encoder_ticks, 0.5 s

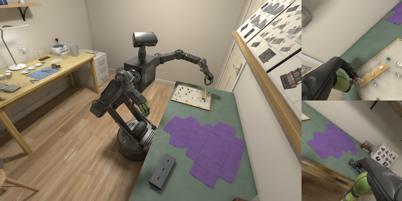R joints -24 68 82 128 94 -111 18, 256 -440 251, 0 0 -100, 100 0 0, 96, tips 15 -12 123, 21 106 124, 4 106 125, -13 107 122, -28 104 102. L joints 93 66 -89 93 71 -61 34, 564 373 121, 0 0 -100, -100 -3 0, 7, tips 15 -33 124, 24 -55 125, 6 -57 125, -10 -42 58, -22 -41 52. Torso joints 356. Base. Camera 588 -1036 835, -32 73 -60, 89 45 6
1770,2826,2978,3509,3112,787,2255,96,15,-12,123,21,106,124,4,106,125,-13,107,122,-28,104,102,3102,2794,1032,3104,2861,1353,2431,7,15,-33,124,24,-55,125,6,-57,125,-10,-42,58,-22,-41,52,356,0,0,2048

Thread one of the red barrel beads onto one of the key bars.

1770,2827,2978,3508,3113,786,2256,96,15,-12,123,21,106,124,4,106,125,-13,107,122,-28,104,102,3090,2791,1030,3102,2850,1364,2439,0,16,-42,122,23,-51,124,6,-52,123,-10,-43,58,-22,-41,52,355,0,0,2048
